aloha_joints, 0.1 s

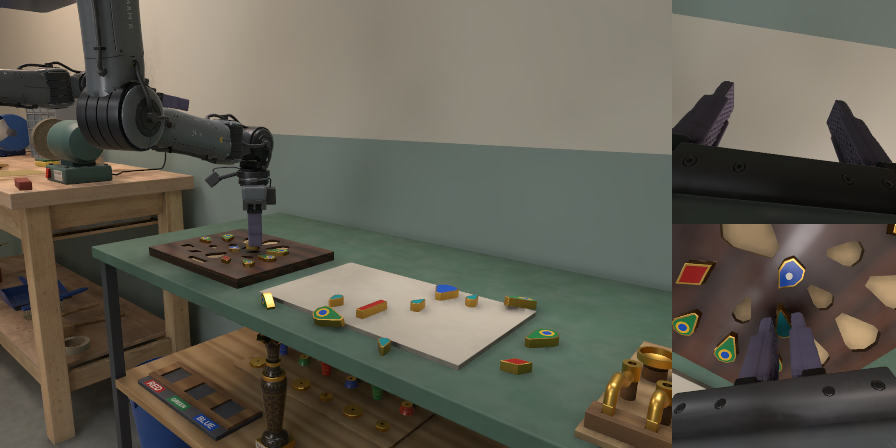R joints -3 0 -24 89 18 -86 43, 380 -116 48, -1 0 -100, 61 79 -1, 17. L joints -40 -6 6 135 -10 -15 -3, 413 246 339, 98 -3 -17, 4 100 4, 94. Torso joints 612. Base. Camera -305 -985 323, 72 66 -21, 68 -74 1
[-0.691, -0.105, 0.098, 2.357, -0.171, -0.264, -0.045, 1.00, -0.061, 0.005, -0.411, 1.555, 0.316, -1.502, 0.750, 0.18, 0.612, 0.000, 0.000, 0.000]

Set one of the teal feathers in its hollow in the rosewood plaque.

[-0.691, -0.105, 0.098, 2.357, -0.171, -0.263, -0.046, 1.00, -0.061, -0.003, -0.404, 1.533, 0.312, -1.481, 0.747, 0.00, 0.612, 0.000, 0.000, 0.000]
